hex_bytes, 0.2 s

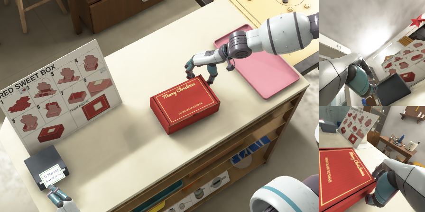R 180 1578 1059, -9 98 -19, -92 -1 39, 50, tips 22 23 153, 30 93 154, 6 93 154. L -353 1541 556, -64 30 71, 19 95 -23, 11, tips 21 -35 153, 24 -80 155, 8 -55 93. Base. Camera 1627, 1 86 51, 100 -1 0

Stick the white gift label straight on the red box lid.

8008008008008008009518008008008008008008008008007F37F784380281C809E7B800800800800800800800800800800800800
